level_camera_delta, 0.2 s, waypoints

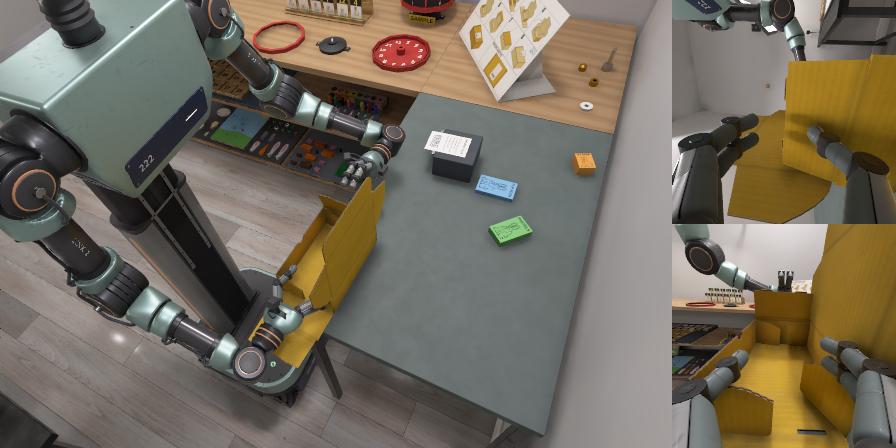R -162 864 478, 49 4 87, 87 -10 -48, 80, tips 0 -48 146, 12 47 147, -12 50 146. L -57 800 667, -48 -12 -87, -6 99 -10, 54, tips 0 35 146, 12 -35 147, -12 -36 147. Base. Camera 1764, -9 81 58, 99 11 0

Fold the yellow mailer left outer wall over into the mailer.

R498512501501500502501t500500500i500500500m500499500 L502518501501500500499t500500500i500500500m500501500 B500500500
